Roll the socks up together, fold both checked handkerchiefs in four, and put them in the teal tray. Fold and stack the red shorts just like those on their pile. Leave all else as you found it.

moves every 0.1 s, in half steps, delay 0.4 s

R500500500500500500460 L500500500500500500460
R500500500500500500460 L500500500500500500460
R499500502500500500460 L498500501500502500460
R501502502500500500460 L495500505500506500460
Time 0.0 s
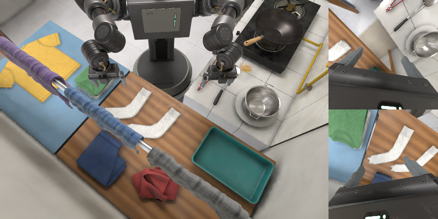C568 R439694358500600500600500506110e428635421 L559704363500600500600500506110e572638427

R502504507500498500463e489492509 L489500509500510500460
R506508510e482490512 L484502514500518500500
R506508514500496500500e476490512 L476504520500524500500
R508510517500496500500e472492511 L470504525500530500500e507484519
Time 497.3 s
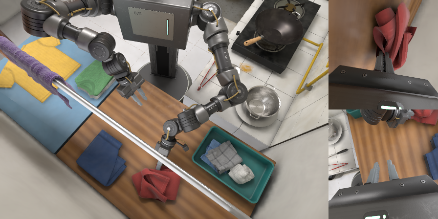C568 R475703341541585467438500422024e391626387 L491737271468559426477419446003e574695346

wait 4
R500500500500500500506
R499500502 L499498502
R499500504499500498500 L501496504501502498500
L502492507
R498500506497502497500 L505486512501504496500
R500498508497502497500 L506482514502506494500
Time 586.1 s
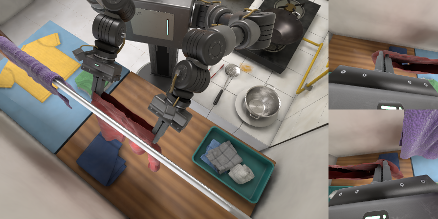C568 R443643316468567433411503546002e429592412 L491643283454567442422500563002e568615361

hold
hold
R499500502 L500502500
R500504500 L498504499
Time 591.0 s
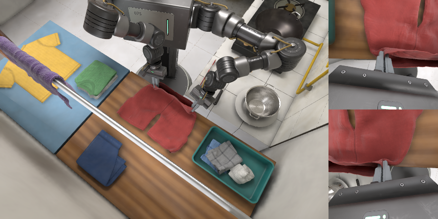C568 R488735378503594467410517540002e447627383 L534735344464590474429491570002e618658370

hold
hold
hold
R498496499 L498496499
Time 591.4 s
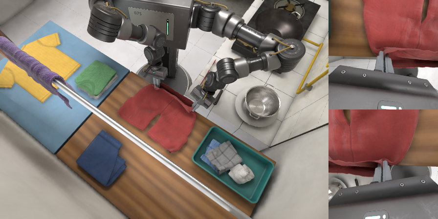C568 R489737379503595467410517540002e447629382 L535737346464590474429491570002e619659370

R495492496499500502500 L495492496
R488482490497500503500 L490482491
R483468485495502503500 L484468483498500501500
R474452476495502505500 L476452474495500503500e484466491
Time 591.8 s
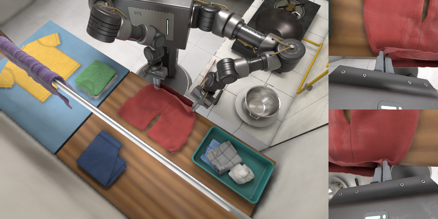C568 R489737379504595468410517540002e447629382 L535737345464590474429491570002e619659370

R468440468492502506500 L468440468495498505500
R461430462491502508500 L465432463493498504500
R462426458489502509500 L462428458493498504500
R461424454487504511500 L464422452490498506500
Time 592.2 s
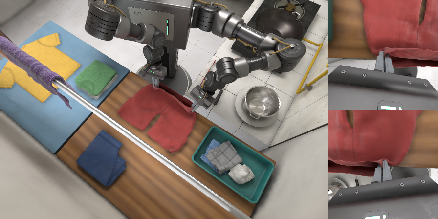C568 R487734377502594466410517540002e445626383 L533734344464589474429491570002e618657369

R460424449486504513500 L463422448490496507500
R461422447486504513500e475450539 L463422446488496507500e473458492
R461420447486502513500e476452539 L461422445488496507500
R461420447484502512500e478456540 L461420445488496507500
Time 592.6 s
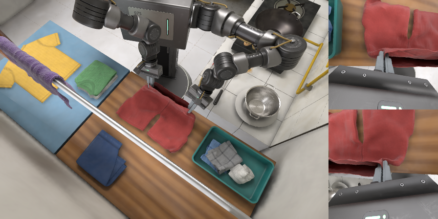C568 R480719369496592460410514541002e437614389 L526719336461587469428493569002e612647367

R461420447484502512500e479462536 L461420445488496507500
R460422445487504511500e480468534 L461420445488496505500
R460422445487504511500 L460420443488496505500
R458424444487502511500 L460424443490496506500
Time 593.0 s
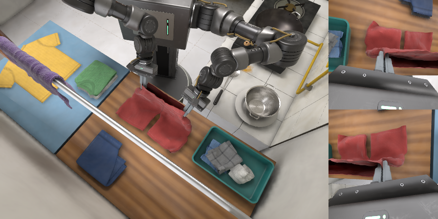C568 R472704359488587452410511542002e432605396 L519704325458582461427495568002e606640365

R458424444487502511500 L460426443490496506500
R460426445489502509500 L462426443490496506500
R460426445489502509500 L462426443490496506500
R460428445489502509500 L462428443492498506500
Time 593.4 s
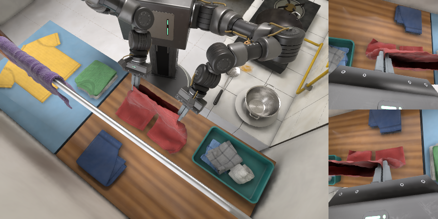C568 R464689348481581445410508543002e428599402 L511689314457578454425497566002e599633363

R460432445489502509500 L460430445492498506500e452468493
R461440447490502507500 L463440446493498504500
R462448450490502506500e495492509 L465448448493496504500
R464460452492502506500 L466460451493498502500
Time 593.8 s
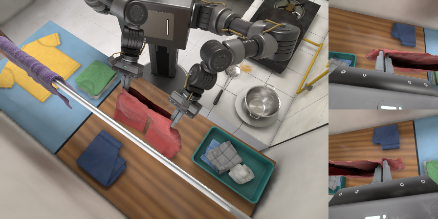C568 R456674337475575439410505544002e424596406 L503675303455573449424498565002e590628361

R467466455495502505500 L467468453493498502500
R472476459495500505500 L471476456495498503500
R475486464 L475486464
R482500474497500503500 L482500476498498501500
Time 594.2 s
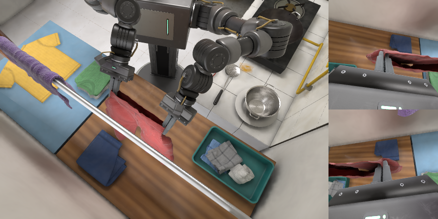C568 R448663327471570435411504545002e423595407 L496663293454570445423499564002e581623359

R487512486 L491512487
R498524499 L501524498
R506532510 L507532506
R513536518 L513536518
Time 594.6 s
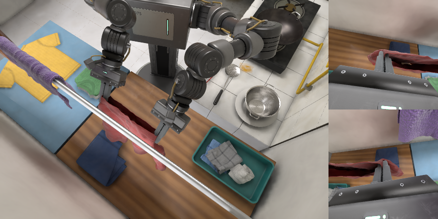C568 R443659319469568433411503545002e422596405 L490659285453568443422499563002e573622357

R518538526 L518538526
R524536534502500499500 L524536534
R530536542503500497500 L528536541502502499500
R533536547505498497500e517496505 L533534547505502497500
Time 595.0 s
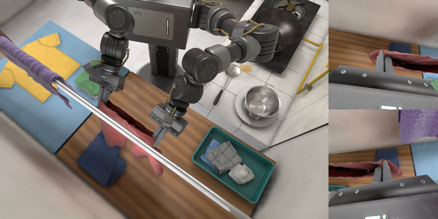C568 R442663319468567433411503545002e422598404 L490663284454567442422500563002e574625356

R533538551505498495500 L536536550505502497500
R535538552507498496500 L535538552505502497500
R537540552508498494500 L535542552507502498500e541510516
R536544550508498494500 L534544549507502496500
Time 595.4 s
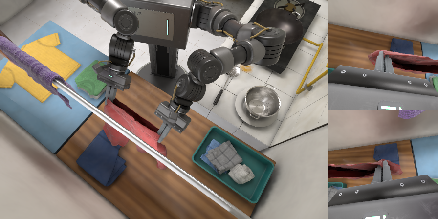C568 R448672326469568434411503545002e424598403 L495672292454568443422500563002e584629357

R536546550509498492500 L534546549507502496500
R534546549510498493500 L533546551507502496500
R534546549510498493500 L535546552509502496500
R534548549510498493500 L534546549509504496500
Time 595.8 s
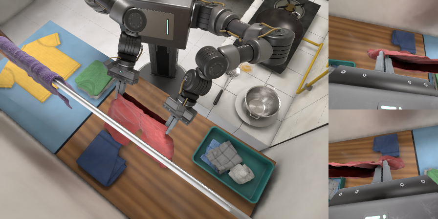C568 R455679335472572436410504544002e427599403 L502679301454571446423499564002e592631360

R536548548510498493500 L534548547510504494500
R534550547511496491500 L533552547510504494500
R533552547511496491500e515516485 L533552547510502494500
R531554546513496491500e513516485 L531552546510502494500
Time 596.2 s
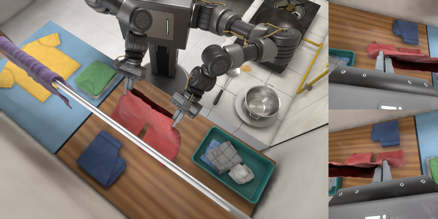C568 R461688345477577441410506544002e430601400 L509688311455574450424498565002e599635362

R533554545513496489500 L531552546510504494500
R533554545513498489500 L531554546510504494500
R531554544513498489500 L531556544510504494500e526520511
R531554544513496491500 L531554544510504494500
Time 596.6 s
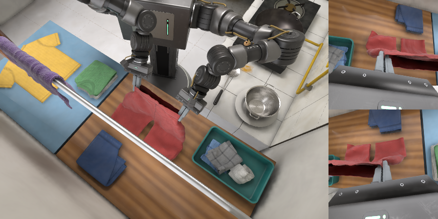C568 R467697353482582445410509542002e432603398 L514697319457578455425496566002e604638364

R529554544511496491500 L531554544510504494500
R530552542511496491500 L527552543510504494500
R528552539511498491500 L526552539509502496500
R525550536511498491500 L525550536509502496500
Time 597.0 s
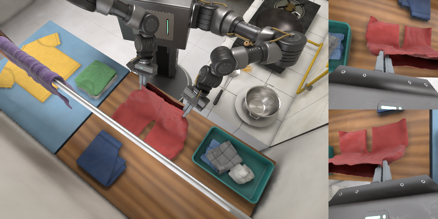C568 R475709362489588453410511542002e436609393 L521709329459583462427495568002e610644366

R523550536509498492500 L523550536509502496500
R522546533509498492500e521530485 L522548533507502496500
R522546531508498494500 L522546531505502497500
R519542528506498493500 L521542529505502497500
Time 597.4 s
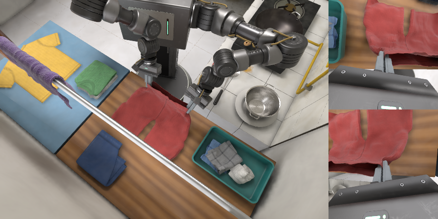C568 R480719370496591459410514541002e440616388 L527719337461586468428493569002e614649368

R518538526505498495500 L518538526505502497500
R515532521503498497500 L514534523505502497500e509514505
R512530518503498497500e513536483 L512528518e509512507
R510524515e504538480 L510522515e509510507
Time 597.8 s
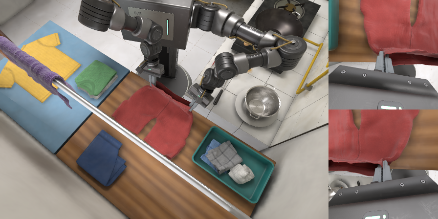C568 R485729377500593464410516541002e444622385 L531729343463589472429492570002e617655369

R507518512502500499500e499536481 L507518512502502501500
R504510507 L504512507
hold
R501502502
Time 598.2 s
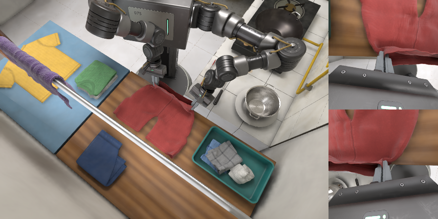C568 R487735380503594466410517540002e447627383 L534735347464590475429491570002e618657370

L502500501
hold
hold
hold
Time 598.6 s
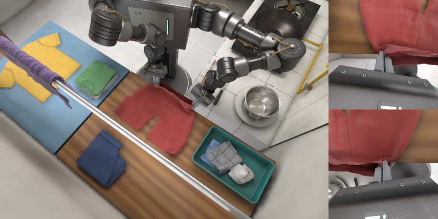C568 R489737382503594467410517541002e448632380 L535737349463590476430490571002e619658371

L500500500501500498512
hold
hold
hold
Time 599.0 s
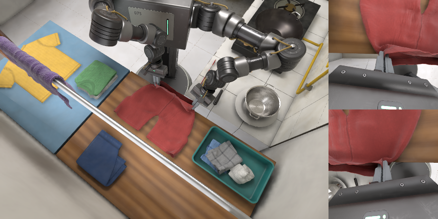C568 R489737382503594467410517541002e448632380 L535737349463590476430490570002e619659371

L499498502
L499496502
L501492502501500498500
L505488505504500495500
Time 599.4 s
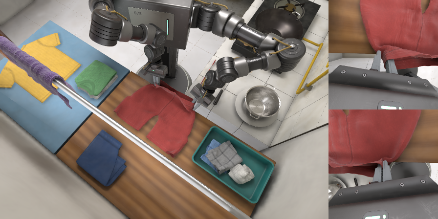C568 R489737382503595467410517541002e448632380 L535738348464590476430491570014e619658371

L511480512507500490500
L516472517511500484500
L519466520512498480500
L519464520512498480500
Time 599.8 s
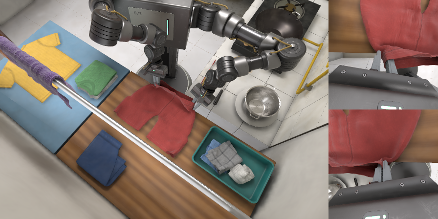C568 R489737382503594467410517541002e448632380 L536736349465591477429491570014e619657370

L517470515511500484500
L510482509507500490500
L505492505
hold
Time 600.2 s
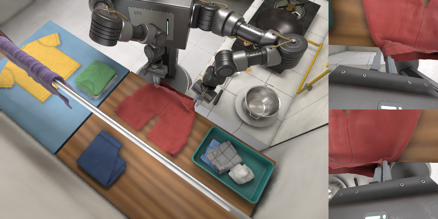C568 R489737382503594467410517541002e448632380 L539730353476596483428494569014e615649369

hold
hold
hold
hold
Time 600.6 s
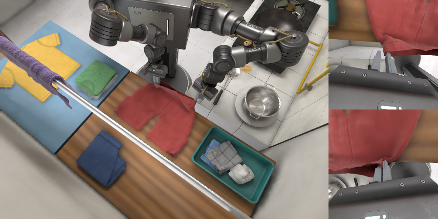C568 R489737382503594467410517541002e448632380 L541728354480597486428495569014e613646368

L498498499500500500536
L497494497
L492482491
L483472485500502500500
L467462476499504502500
L452460470497508503500
L436466463495512505500e451468476
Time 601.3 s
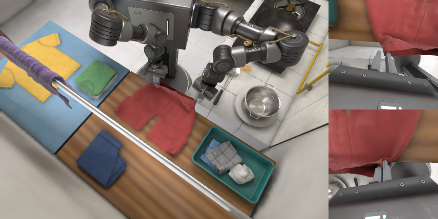C568 R489737382503594467410517541002e448632380 L540727353480597486428495569025e612645368

L422474459492516506500
L412484458492518506500
L406490459490520507500
L406494459490520507500
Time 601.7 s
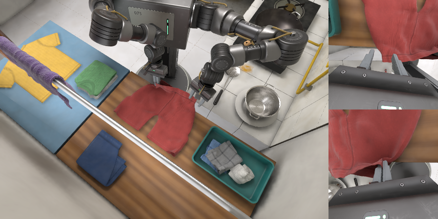C568 R489737382503594467410517541002e448632380 L533720349478597486431495572050e606640365

L405494461490520507500
L404496466490518507500
L404498473491516508500e428502469
R498500499501498498500 L404500485494512507500e422496474
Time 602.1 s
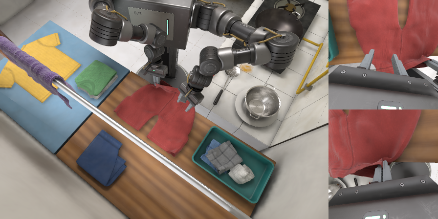C568 R489737382503594467410517541002e448632380 L516717341473595483440497580050e593638357

L405504498495508505500
L404508510
L403512518
L402512522
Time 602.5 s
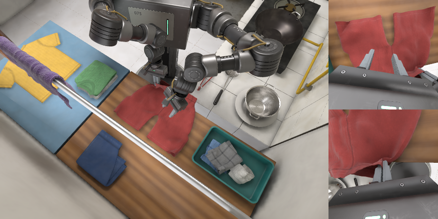C568 R489737382503594467410517541002e447632380 L497717334466592482450499587050e578638351

L404512525
L404512525
L406516525e400502501
L409520526
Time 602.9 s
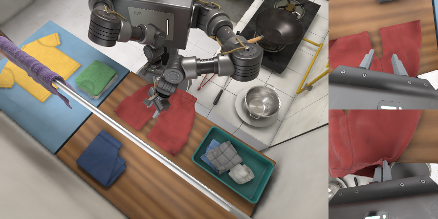C568 R489737382504595468410518540002e447632380 L479719337465592481452500588050e559638347

L413524529
L419530535
L431534537
L448534531
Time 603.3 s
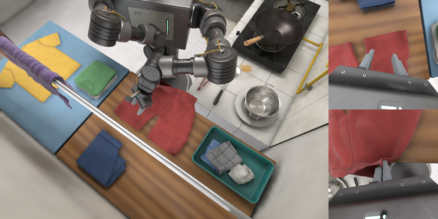C568 R488737382504595468410518540002e447632380 L460721341465592481452500588050e540639347

L464528523
L479518515
L489508509
hold
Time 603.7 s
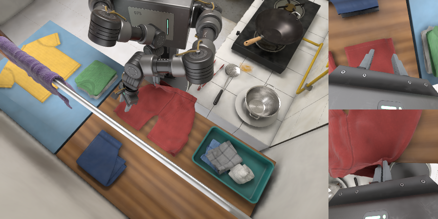C568 R488737382504595468410518540002e447632380 L446727347465592481452500588050e527643348

hold
hold
L500502500
hold
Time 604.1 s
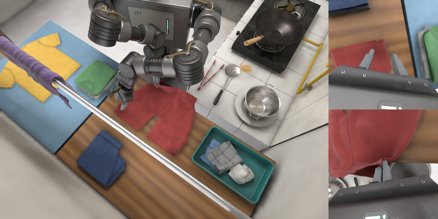C568 R489737382504595468410518540002e447632380 L441731351465592481452500588050e521646349

L498506499
L496512499
L493520496
L491526495
L489528495
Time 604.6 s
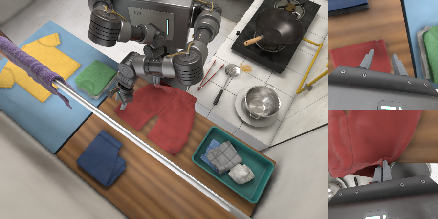C568 R489737382504595468410518540002e447632380 L441731351464591481452500588050e521646349

L489528495
L491522495
L495516496
L496510499
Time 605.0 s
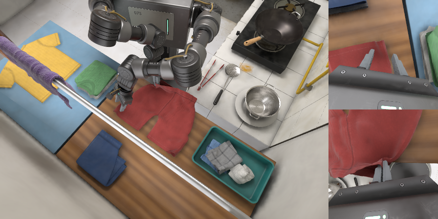C568 R489737382504595468410518540002e447632380 L439735350464591481452500588050e520649349

hold
hold
L500500500
hold
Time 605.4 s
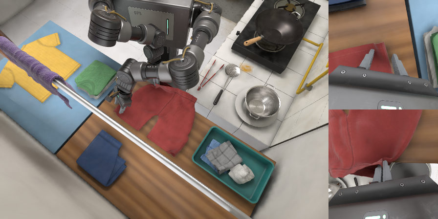C568 R489737382504595468410518540002e447632380 L438739349464591481452500588050e518653348

hold
L500500500
L500502500
L498502499
L498504499
L498504499
L498504499
hold
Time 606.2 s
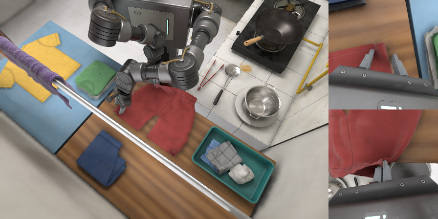C568 R489737382504595468410518540002e447632380 L438740349464591481452500588050e517653348

hold
L500502500
hold
hold
hold
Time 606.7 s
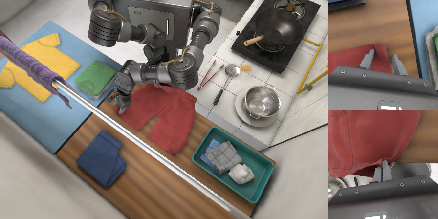C568 R489737382504595468410518540002e447632380 L437741349464591481452500588050e517654348

hold
L498504499
hold
hold
L500502500
hold
hold
hold
hold
L498504499
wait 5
L500504500500502500460
L500504500500502500460
L500502500500500500460
L500504500502500501490
L499504502502500501490
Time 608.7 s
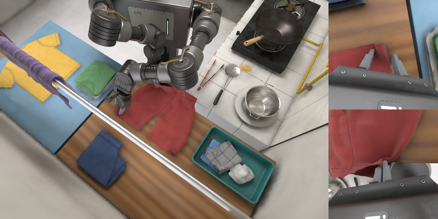C568 R489737382504595468410518540002e447632380 L437741349465591480453500588050e517654348

L500504500502500501491
L501504498500500500490
L500504500500500500494
L500504500500500500495
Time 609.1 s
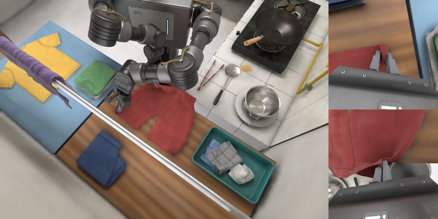C568 R489737382504595468410518540002e447632380 L437741349464591481453500588026e517654348

hold
hold
hold
hold
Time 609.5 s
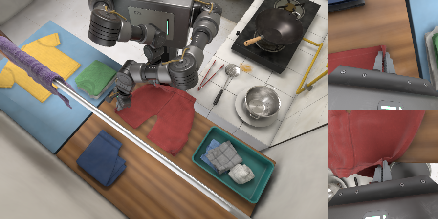C568 R489737382504595468410518540002e447632380 L437741349464591481453500588003e517654348

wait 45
R500498500
R500498500499498502500 L501502498
R502494501498492501500 L501494498500498500500
R502488499497486503500 L503484497
R502482499497478503500 L503472497502496501500
R502476499495472505500 L505462495
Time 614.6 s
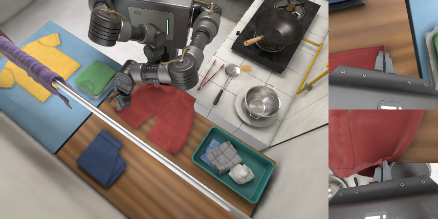C568 R489737382504595468410518540002e447632380 L437741349464591481453500588003e517654348

R505472497494468507500 L508456494502496501500
R507470496494464507500 L510452493502496501500
R510472494494464507500 L513450489502496501500
R512472495492462506500 L516450486502496501500
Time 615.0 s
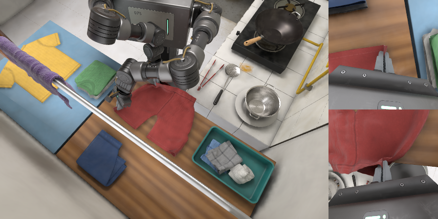C568 R489734382506594466405516527002e446629381 L438736348464591481451499587003e518651348

R514472494492464506500 L519452485502494501500
R514472494492464506500 L521454485502494501500
R517472492492464506500 L524456482
R519474491492462506500 L527458479502496499500
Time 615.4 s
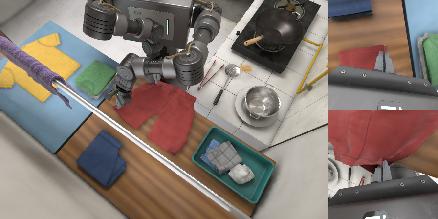C568 R491728381510593464401512503002e443626382 L440727346464591481449498586003e523644349

R522476490492464506500 L530460475502496501500
R522476488492464506500e488488507 L532462476502494501500
R524478488490464506500 L536464475502494501500
R524478488490464506500 L537464473
